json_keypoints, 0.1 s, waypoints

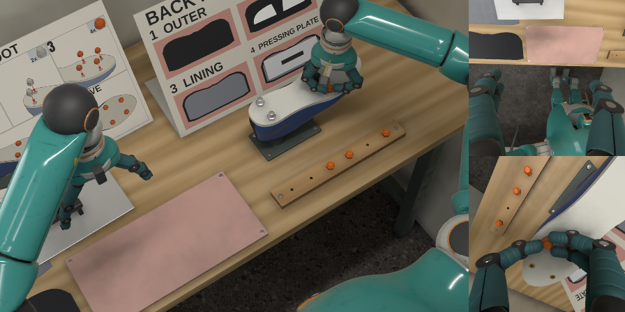R 557 -304 137, 0 0 -100, 74 67 0, 7, tips 0 -14 129, 12 10 131, -12 12 131. L 455 223 358, 0 0 -100, 0 -100 0, 126, tips 0 75 145, 12 -74 147, -12 -74 147. Base. Camera -151 303 1386, 46 -24 -85, -52 -86 -4
{"right": {"points": [557.1, -303.6, 257.4, 547.1, -312.7, 137.4, 567.2, -294.6, 137.4], "thumb": [0.0, -13.5, 128.6], "index": [11.5, 9.6, 130.7], "middle": [-11.5, 11.6, 131.1]}, "left": {"points": [454.4, 223.6, 477.9, 454.6, 150.4, 357.9, 454.6, 296.5, 357.8], "thumb": [0.0, 75.1, 145.4], "index": [11.5, -74.1, 146.5], "middle": [-11.5, -74.1, 146.5]}, "base": [0.0, 0.0, 0.000]}

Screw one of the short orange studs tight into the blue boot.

{"right": {"points": [557.6, -304.8, 257.4, 548.1, -302.9, 137.4, 567.7, -306.8, 137.4], "thumb": [0.0, -9.4, 126.1], "index": [11.5, 5.6, 127.9], "middle": [-11.5, 5.8, 128.1]}, "left": {"points": [455.4, 223.5, 477.2, 455.5, 150.4, 357.2, 455.4, 296.5, 357.2]}, "base": [0.0, 0.3, 0.000]}
